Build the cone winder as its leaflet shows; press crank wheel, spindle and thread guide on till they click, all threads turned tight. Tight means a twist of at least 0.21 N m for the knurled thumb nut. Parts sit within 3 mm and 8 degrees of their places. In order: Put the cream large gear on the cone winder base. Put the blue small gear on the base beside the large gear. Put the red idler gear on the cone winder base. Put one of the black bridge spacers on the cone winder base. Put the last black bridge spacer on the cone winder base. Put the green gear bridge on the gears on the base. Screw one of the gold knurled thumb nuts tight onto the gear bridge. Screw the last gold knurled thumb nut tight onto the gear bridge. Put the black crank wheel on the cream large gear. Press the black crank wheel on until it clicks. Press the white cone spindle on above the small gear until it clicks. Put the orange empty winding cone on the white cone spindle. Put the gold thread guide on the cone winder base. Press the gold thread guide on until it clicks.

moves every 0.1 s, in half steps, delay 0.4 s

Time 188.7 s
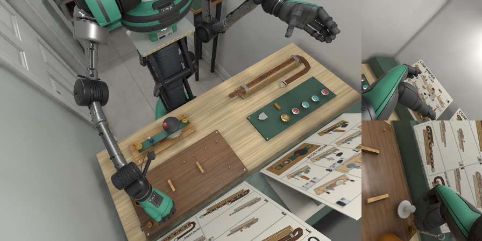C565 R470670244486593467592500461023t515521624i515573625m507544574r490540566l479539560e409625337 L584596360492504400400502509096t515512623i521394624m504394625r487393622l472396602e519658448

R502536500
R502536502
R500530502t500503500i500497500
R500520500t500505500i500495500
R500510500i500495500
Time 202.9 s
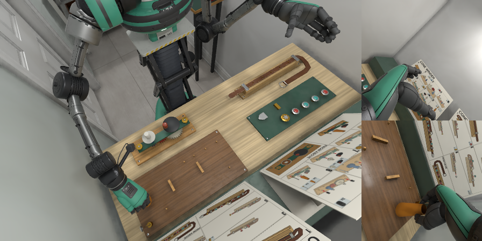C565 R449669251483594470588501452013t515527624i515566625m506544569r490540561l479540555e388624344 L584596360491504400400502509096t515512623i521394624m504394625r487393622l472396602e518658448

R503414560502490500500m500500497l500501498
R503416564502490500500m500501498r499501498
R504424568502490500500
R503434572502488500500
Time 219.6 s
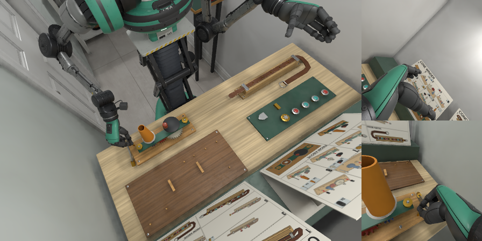C565 R428679307539592490474500403000t510543622i518548624m507545562r490542556l478542551e356623397 L584596360491504400400502509096t515512623i521394624m504394625r487393622l472396602e518658448

R507482483524510502500t507508497i501493497e506484436
R507484483524510502500t508510497i502491496
R506486481524508504500t507508498i501493497
R504486478524508502500t507510497i501491496
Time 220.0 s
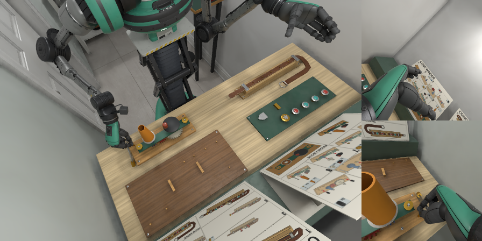C565 R430677306537593498469511405000t509543622i517548624m507545562r490543556l478542550e357622388 L584596360492504400400502509096t515512623i521394624m504394625r487393622l472396602e518658448

R504488478524510502500t508511496i501489495
R503490482520508502500t509514494i503487493
Rt509516493i503485492
Rt509516494
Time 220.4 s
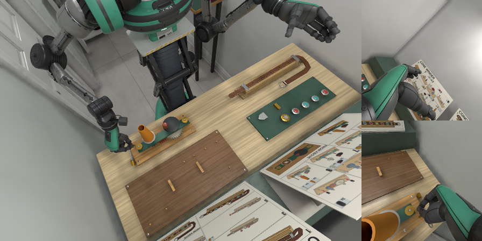C565 R431674303535593512463526411000t509545622i518547623m507545562r490543556l478542550e359619375 L584596360492504400400502509096t515512623i521394624m504394625r487393622l472396602e518658449

hold
R500496500t509514495i502488494m500500501l500500501
R498494498500496502500t507502498i501499499m500499504r500498502
R496490497499490506500t506485502i499517503m500498508r500498506l501498505
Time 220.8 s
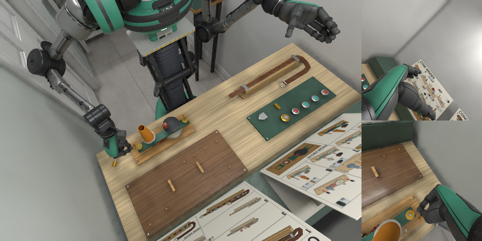C565 R432672299535591523458538417000t508546621i518545622m507545562r490543556l478542550e361617367 L584596360492504400400502509096t515512623i521394624m504394625r487393622l472396602e518658449

R494484497498484510500t505476502i498526503m500501508r501497507l501497507
R495476495498478512500t505478503i498524503m500499507r500499507l500499504
R493470495495472513500i498513501m500500505l500500502
R491466494495468515500i499504500r500500502l500500502
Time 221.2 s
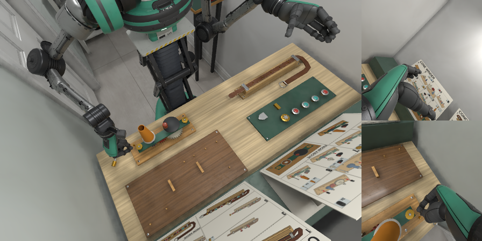C565 R432671299535591523459537417000t508546621i519545623m507545564r490543556l478542551e361617367 L584596361492504400400502509096t515512623i521394624m504394625r487393622l472396602e518658449

R489466494497466518500r500500502l501499503
R489466492497466518500t501500500r500500501l500500501
R491466492495468517500i499499500l500500501
R493466495495468515500
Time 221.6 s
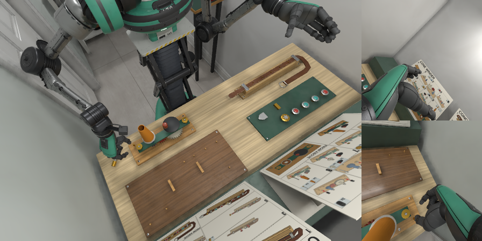C565 R430667299523594526470532410019t514523624i517571626m507543573r490540564l478540557e360612364 L584596360492504400400502509096t515512623i521394624m504394625r487393622l472396602e518658449

R491466496497466516500
R489468494497466518500
R491468494497468518500
R491468494495468517500
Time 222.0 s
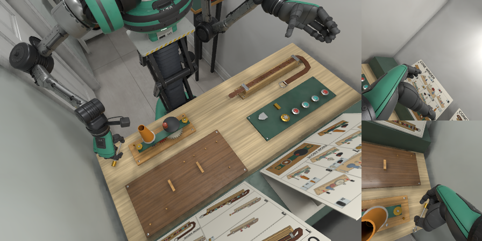C565 R427660297504597526489526404021t514522624i516572626m507544575r490540566l478539559e359605361 L584596360492504400400502509096t515512623i521394624m504394625r487393622l472396602e518658449

R491474496493468515500
R490480498493466515500
R490488498493466515500
R490492498489466514500
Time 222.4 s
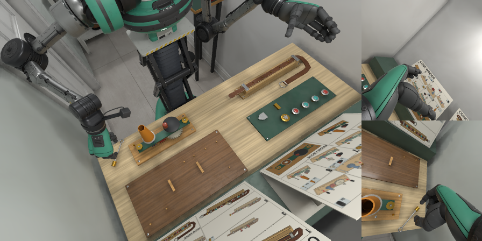C565 R425653296486597522510523403020t515522624i515571626m507544575r490540566l478539560e359600359 L584596360492504400400502509096t515512623i521394624m504394625r487393622l472396602e518658449

R490496498488468512500
R488500498488468510500
R488502498488466510500
R488502498486466510500
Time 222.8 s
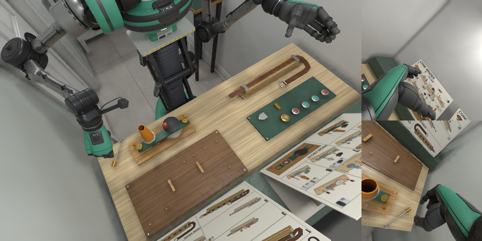C565 R422648295470595511531521407020t515522624i515571626m507544575r490540566l478539560e358601360 L584596360491504400400502509096t515512623i521394624m504394625r487393622l472396602e518658449

R488500498486466510500
R488500500486468508500
R488502500484468507500e490518545
R486502499484466507500
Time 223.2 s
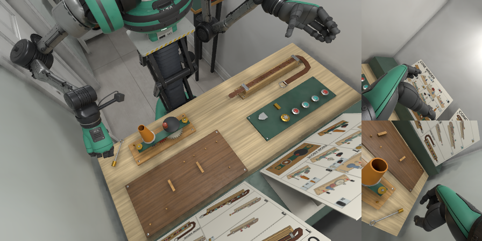C565 R419648293462592494551516416020t515522624i515571626m507544575r490540566l478539560e357608367 L584596360491504400400502509096t515512623i521394624m504394625r487393622l472396602e518658449

R486502497485466505500
R486502497483468503500
R486502499483466503500
R484500499483466503500
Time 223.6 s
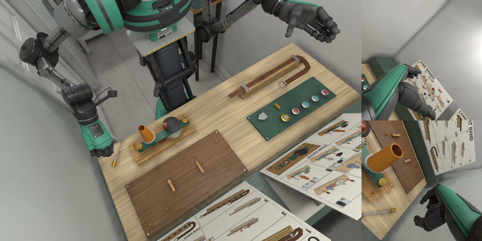C565 R416648292460588474569511429020t515522624i515571626m507544575r490540566l478539560e355613376 L584596360491504400400502509096t515512623i521394624m504394625r487393622l472396602e518658449

R484500497484466501500
R484504497484468501500e502510545
R482506497482468501500e508518544
R482508497482468499500e511522541
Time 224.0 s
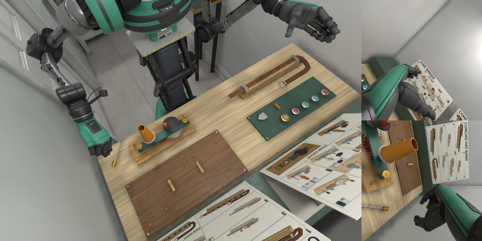C565 R413648291466582455585506447020t515522624i515571626m507544575r490540566l478539560e354616386 L584596360491504400400502509096t515512623i521394624m504394625r487393622l472396602e518658448

R484512497486470499500e513524531
R489512496488476500500e514526521
R491510496490484498500e514524515
R494508499494490499500e512520510
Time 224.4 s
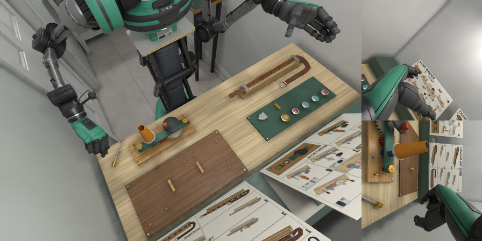C565 R410648290478575438595502469020t515522624i515571626m507544575r490540566l478539560e354618396 L584596360491504400400502509096t515512623i521394624m504394625r487393622l472396602e518657449

R498502500
hold
hold
hold
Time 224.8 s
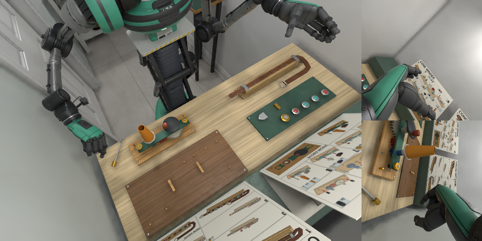C565 R408651289491569428599499486020t515522624i515571626m507544575r490540566l478539560e357623401 L584596360491504400400502509096t515512623i521394624m504394625r487393622l472396602e518658449

R500502500 L500502500
R500510500e506518501 L500510500e493510493
R500524500e510540502 L500524500e489526484
R500540500e512556500 L500540498e489542482
R500550500e512560502 L500550498e488548486
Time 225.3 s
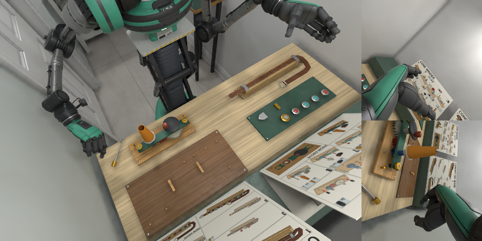C565 R408651289492568427599499488020t515522624i515571626m507544575r490540566l478539560e358625402 L584596360492504400400502509096t515512623i521394624m504394625r487393622l472396602e518657449

R500554498e512560502 L502554498e485548491
R500550500e512554500 L502550500e489544492
R500544500e508550499 L500544502e494542491
R500540500e508548499 L500542502e496544491
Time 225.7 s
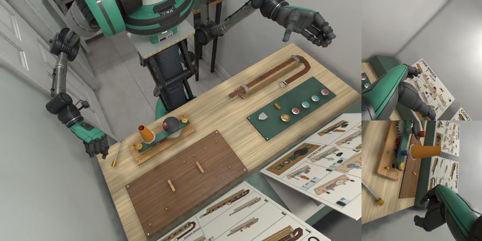C565 R408656289492568427599499488020t515522624i515571626m507544575r490540566l478539560e359632402 L584602360491504400400502509096t515512623i521394624m504394625r487393622l472396602e516662447

R500538500e508548499 L500540500e500544490
R502540500e508548499 L500540498e500544490
R502542500e510548500 L500540500e498544487
R500540500e510550500 L500538500e498544487
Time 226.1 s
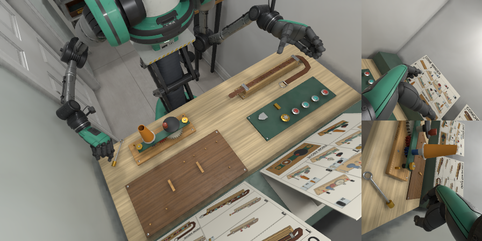C565 R408668289492568427599499488020t515522624i515571626m507544575r490540566l478539560e362643403 L584613360491504400400502509096t515512623i521394624m504394625r487393622l472396602e513672445

R500532500e510548500 L500530500e498542477
R500518500e509538498 L502518500e494530464
R500504500e506520499 L502504500e489510470
Le492498486
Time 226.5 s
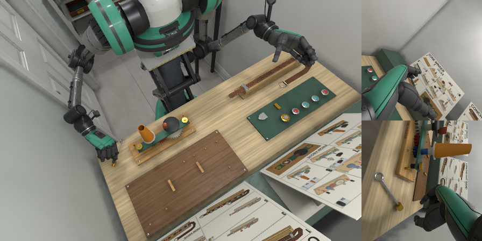C565 R408677289492568427599499488020t515522624i515571626m507544575r490540566l478539560e363654403 L584622360491504400400502509096t515512623i521394624m504394625r487393622l472396602e513682443

hold
hold
hold
R498508500
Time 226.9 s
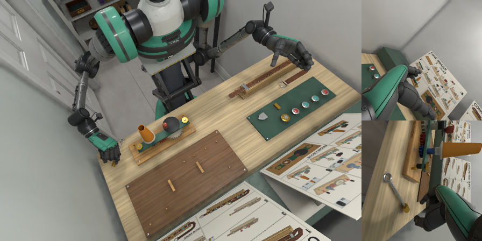C565 R408681289492568427599499488020t515522624i515571626m507544575r490540566l478539560e365662403 L585626360491504400400502509096t515512623i521394624m504394625r487393622l472396602e512688437

R496516501498502502500
R496526501496502501500
R496532501496502501500
R496534501498502502500
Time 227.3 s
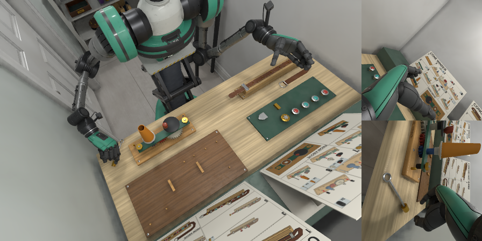C565 R408681289492568427599499488020t515522624i515571626m507544575r490540566l478539560e365662403 L584626360491504400400502509096t515512623i521394624m504394625r487393622l472396602e511688437

R498534502500502502500
R498528500
R500520500
R500510500
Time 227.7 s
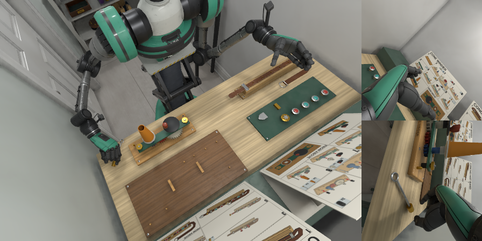C565 R407686289490566426599499486020t515522624i515571626m507544575r490540566l478539560e367663405 L584626360491504400400502509096t515512623i521394624m504394625r487393622l472396602e511688437

R500506500
hold
hold
Rt500502501i500496500
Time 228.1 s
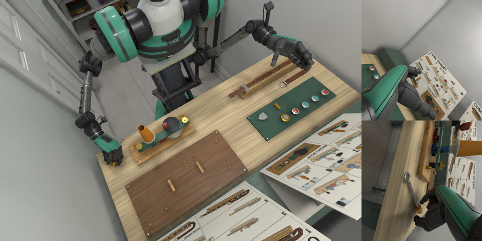C565 R406691289489566426599500486020t515522624i515571626m507544575r490540566l478539560e368664406 L584626360491504400400502509096t515512623i521394624m504394625r487393622l472396602e511688437

Rt500504501i500494500
Ri500493499
Rt500506500i500493500
Rt501506500i501494500
Rt501506500i501495500
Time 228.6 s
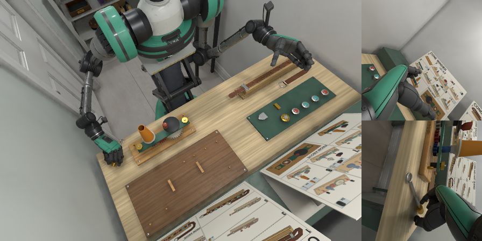C565 R406692289489566426599500486019t515523624i515570626m507544575r490540566l478539560e368664406 L584626360491504400400502509096t515512623i521394624m504394625r487393622l472396602e511688437

Rt501506500i501493500
Rt500501499i500496499
Rt501514495i502485494m500500498r500500499l501500499
Rt503528489i505474488m500500497r500500497l501500497
